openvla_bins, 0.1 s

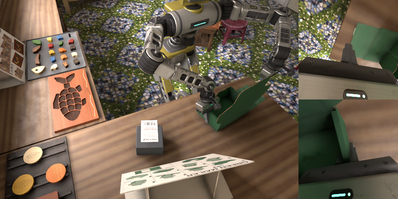R 301 104 1019, 19 83 52, -85 40 -34, 9. L 635 -89 1124, -1 64 77, -82 43 -37, 0. Base. Camera 867, 0 -64 -77

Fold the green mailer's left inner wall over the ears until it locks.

128 128 128 128 128 128 18 128 128 129 128 128 128 3 128 128 128
